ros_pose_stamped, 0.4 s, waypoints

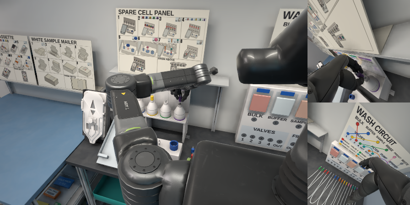R 450 -229 1344, -1 0 -100, 100 0 -1, 96, tips 15 -12 123, 21 106 124, 4 106 125, -13 107 122, -28 104 102. L 596 275 1078, 16 8 -98, -60 -78 -16, 9, tips 15 -34 124, 24 -57 125, 6 -58 125, -10 -43 56, -22 -42 51. Base. Camera -209 125 1567, 80 28 -53, 32 -95 -2
right_pose: {position: {x: 0.4498, y: -0.2288, z: 1.3440}, orientation: {x: -0.707, y: -0.707, z: 0.001, w: 0.003}}
right_gripper: {position: 0.0960}
right_thumb: {thumb_x: 0.0150, thumb_y: -0.0119, thumb_z: 0.1231}
right_index: {index_x: 0.0211, index_y: 0.1056, index_z: 0.1242}
right_middle: {middle_x: 0.0040, middle_y: 0.1062, middle_z: 0.1253}
right_ring: {ring_x: -0.0125, ring_y: 0.1067, ring_z: 0.1216}
right_little: {little_x: -0.0282, little_y: 0.1043, little_z: 0.1022}
left_pose: {position: {x: 0.5961, y: 0.2755, z: 1.0784}, orientation: {x: -0.942, y: 0.324, z: -0.063, w: 0.064}}
left_gripper: {position: 0.0087}
left_thumb: {thumb_x: 0.0152, thumb_y: -0.0337, thumb_z: 0.1236}
left_index: {index_x: 0.0235, index_y: -0.0567, index_z: 0.1250}
left_middle: {middle_x: 0.0056, middle_y: -0.0581, middle_z: 0.1247}
left_ring: {ring_x: -0.0104, ring_y: -0.0428, ring_z: 0.0560}
left_little: {little_x: -0.0218, little_y: -0.0416, little_z: 0.0510}
base: {forward: 0.0000, left: 0.0000, turn_left: 0.000}

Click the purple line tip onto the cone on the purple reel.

right_pose: {position: {x: 0.4493, y: -0.2284, z: 1.3445}, orientation: {x: -0.707, y: -0.707, z: 0.001, w: 0.002}}
left_pose: {position: {x: 0.5985, y: 0.2760, z: 1.0775}, orientation: {x: -0.943, y: 0.321, z: -0.062, w: 0.067}}
left_gripper: {position: 0.0000}
left_thumb: {thumb_x: 0.0152, thumb_y: -0.0398, thumb_z: 0.1218}
left_index: {index_x: 0.0225, index_y: -0.0530, index_z: 0.1241}
left_middle: {middle_x: 0.0063, middle_y: -0.0545, middle_z: 0.1230}
left_ring: {ring_x: -0.0106, ring_y: -0.0432, ring_z: 0.0558}
left_little: {little_x: -0.0210, little_y: -0.0408, little_z: 0.0518}
base: {forward: 0.0001, left: 0.0002, turn_left: 0.000}
